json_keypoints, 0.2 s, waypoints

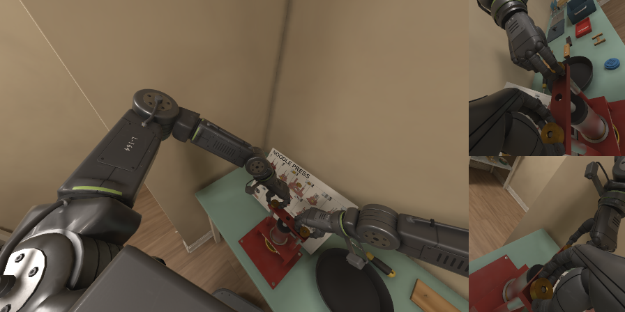R 389 -95 286, -1 0 -100, 26 97 0, 23, tips 12 22 104, 20 58 105, 6 58 105, -8 34 48, -18 34 43. L 448 15 285, 0 1 -100, -9 100 1, 23, tips 14 -20 104, 20 -56 105, 5 -56 105, -8 -34 49, -18 -34 44. Base. Camera 129 33 803, 65 29 -70, 41 -91 0
{"right": {"points": [389.9, -94.7, 405.8, 383.5, -115.3, 285.8, 394.6, -73.8, 285.8], "thumb": [11.5, 22.3, 104.1], "index": [20.1, 57.9, 105.1], "middle": [5.6, 57.6, 105.3], "ring": [-7.8, 33.7, 48.3], "little": [-17.9, 33.6, 43.5]}, "left": {"points": [448.2, 13.5, 404.9, 446.0, 36.5, 285.2, 449.8, -6.1, 284.6], "thumb": [14.4, -20.5, 104.3], "index": [19.9, -55.8, 105.2], "middle": [5.4, -56.0, 104.7], "ring": [-8.1, -33.7, 48.6], "little": [-17.7, -33.6, 43.7]}, "base": [0.0, 0.0, 0.000]}

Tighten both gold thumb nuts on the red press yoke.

{"right": {"points": [390.0, -94.5, 405.2, 380.3, -104.7, 285.3, 398.0, -83.2, 285.2], "thumb": [13.7, 36.7, 99.5], "index": [18.7, 49.8, 103.1], "middle": [5.3, 48.3, 102.2], "ring": [-8.8, 34.8, 47.6], "little": [-17.9, 34.6, 42.7]}, "left": {"points": [449.0, 16.5, 405.2, 453.2, 30.0, 285.3, 443.7, 3.9, 285.2], "thumb": [13.8, -37.1, 99.7], "index": [18.8, -48.1, 103.1], "middle": [5.4, -49.6, 102.7], "ring": [-8.1, -34.7, 47.8], "little": [-17.4, -33.7, 43.5]}, "base": [0.1, 0.0, 0.000]}
